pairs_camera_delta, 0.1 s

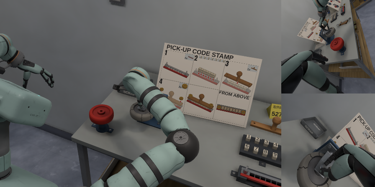R 8 43 1107, -3 80 60, 40 -54 74, 2, tips 14 29 103, 13 50 104, 6 37 54. L -391 -27 1060, -3 80 60, -96 14 -24, 81, tips 13 10 103, 18 -89 104, 3 -90 105. Base. Camera 1682, 3 -80 -60

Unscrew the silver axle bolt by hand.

R: position x=+1 y=+0 z=+1 rotation rx=+1.0 ry=-19.8 rz=-14.3 grip=-2 thumb thumb_x=+0 thumb_y=+8 thumb_z=-2 index index_x=+1 index_y=-8 index_z=-3 middle middle_x=+0 middle_y=+0 middle_z=-1 | L: position x=+0 y=+0 z=+0 thumb thumb_x=+0 thumb_y=+0 thumb_z=+0 index index_x=+0 index_y=+0 index_z=+0 | base forward=+0 left=+0 turn_left=+0.0
